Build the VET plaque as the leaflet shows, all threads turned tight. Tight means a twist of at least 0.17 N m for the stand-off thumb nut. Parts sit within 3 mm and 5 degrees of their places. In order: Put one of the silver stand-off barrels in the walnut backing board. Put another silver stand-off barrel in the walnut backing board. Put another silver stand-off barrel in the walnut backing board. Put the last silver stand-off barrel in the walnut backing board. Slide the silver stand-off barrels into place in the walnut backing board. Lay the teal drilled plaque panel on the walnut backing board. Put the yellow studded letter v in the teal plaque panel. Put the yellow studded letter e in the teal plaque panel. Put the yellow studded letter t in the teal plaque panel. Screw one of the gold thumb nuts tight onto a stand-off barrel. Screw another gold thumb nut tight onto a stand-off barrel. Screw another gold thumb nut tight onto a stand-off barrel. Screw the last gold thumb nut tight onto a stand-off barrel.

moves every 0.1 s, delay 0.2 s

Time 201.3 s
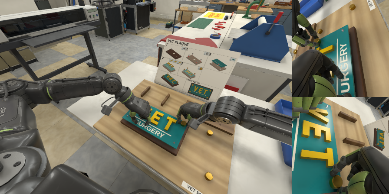C544 R546614329500600500455500589001t502535625i530558626m507545575r490541567l478540561e619558263 L498613330501600501402500522018t515477624i515431625m506457574r490460566l479461559e403563319

Rt509504499i494494497
Rt510505498i494494497 Li500502500
Rt511506498i493493497 Lt501497499i500501500
Rt511507498i494492497
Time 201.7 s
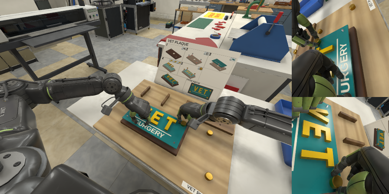C544 R546614329500600500455500589004t504534625i527560626m507545575r490541567l478540561e619558263 L498613330501600501402500522018t515477624i515432625m506457574r490460566l479461559e403563319

Rt511508497i494492497
Rt510509497i496491497 Li500500501
Li500499501
Rt504499500i498501500
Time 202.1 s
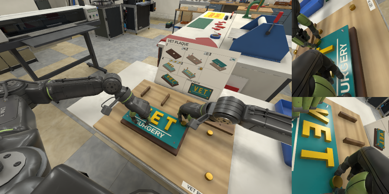C544 R546614329500600500454500589010t511530625i519563626m507545575r490541567l478540561e619558263 L498613330501600501403501522018t515477624i515432625m506457574r490460566l479461559e403563319

Rt502496500i498504500 Li500498501
Rt501496500i499505500 Lt501497501i500497501
Rt495497500i505503500
Rt488501500i512499500 Li500496501
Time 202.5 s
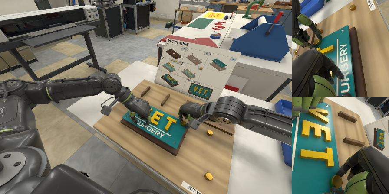C544 R546614329500600500454500589013t517527625i515565626m507545575r490541567l478540561e619558263 L498613330502600501402501522018t515477624i515432625m506457574r490460566l479461559e402563318

Rt484506500i515494500
Rt487508500i511492500
Rt496509499i504492499 Li500496501
Rt504510499i497491498 Lt500499500
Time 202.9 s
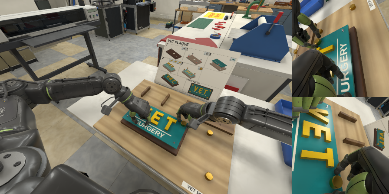C544 R546614329500600500455500589014t506526625i526566626m507545575r490541567l478540561e619558263 L498613330501600501402501522017t515476624i515431625m506457574r490460566l479461559e403563319

Rt508511499i494490497
Rt509506500i495492498 Li499495501
Ri495493498
Rt510505499i495494498 Lt500500501
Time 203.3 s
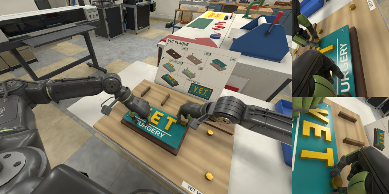C544 R546614329500600500455500589001t502535624i529558626m507545575r490541567l478540561e619558263 L498613330501600501402501522017t515476624i516431625m506457574r490460566l479461559e403563319

Rt510505498i494494497
Rt511506498i494493497 Lt500501500i499494500
Rt511507498i493493497
Rt510508497i493492497 L499513498i499494501
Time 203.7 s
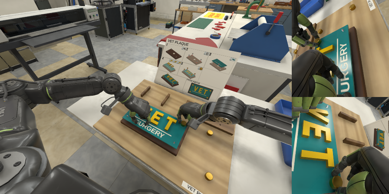C544 R546614329500600500454500589005t505533625i526560626m507545575r490541567l478540561e619558263 L498613330501600501402501522017t515475625i515431625m506457574r490460566l479461559e403563319

Rt509509497i494491497 Lt500502500
Rt508510497 Lt500502501
Rt503500500i498501500
Rt502497500i499504500 Lt500502501i499492502
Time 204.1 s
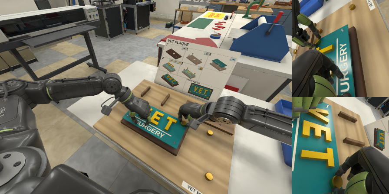C544 R546614329500600500454500589010t514529625i517563626m507545575r490541567l478540561e619558263 L498613330501600501402501522018t515476624i515431625m506457574r490460566l479461559e403563319

Rt501496500i499505500
Rt498497500i503503500
Rt490500500i509500500 L498513499i500491501
Rt485504500i514496500
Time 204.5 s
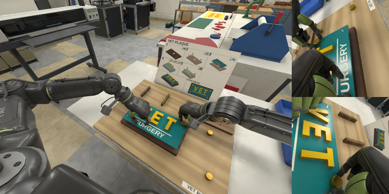C544 R546614329500600500455500589015t517526625i515566626m507545575r490541567l478540561e619558263 L498613330501600501402501522018t515476624i515431625m506457574r490460566l479461559e402563319

Rt485507500i514493500 Lt500503501i500491501
Rt492508499i507493499 Li499491501
Rt501509499i500491499 Lt500504501
Rt507511499i494490498 Li499491501
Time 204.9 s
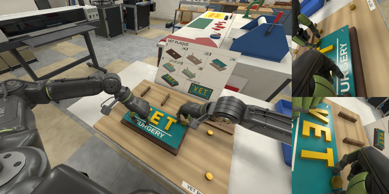C544 R546614329500600500455500589012t503528625i529564626m507545575r490541567l478540561e619558263 L498613330501600501402501522017t515476624i515430625m506457574r490460566l479461559e402563318

Rt508510499i494490498 Lt500505501i499490501
Rt508506500i495493498
Rt509505499 Lt500506501
Rt510505499i495494497
